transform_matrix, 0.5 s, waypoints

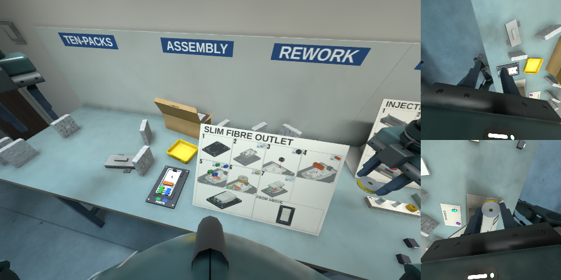R 308 -379 209, 0 0 -100, -99 -14 -1, 39. L 391 382 326, 1 -1 -100, 77 -64 1, 45. Base. Head 0 43. Camera 112 0 524, 73 0 -68, 0 -100 0
right matrix: 0.141 -0.990 0.005 0.308 -0.990 -0.141 0.002 -0.379 -0.001 -0.005 -1.000 0.209; gripper: 0.039
left matrix: 0.641 0.768 0.005 0.391 0.768 -0.641 -0.006 0.382 -0.001 0.008 -1.000 0.326; gripper: 0.045
base: 0.000 0.000 0.000
head: -0.001 0.750

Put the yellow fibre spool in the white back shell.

right matrix: 0.358 -0.934 0.006 0.333 -0.934 -0.358 0.001 -0.295 0.002 -0.006 -1.000 0.258; gripper: 0.036
left matrix: 0.641 0.768 0.005 0.391 0.768 -0.641 -0.006 0.382 -0.001 0.008 -1.000 0.325
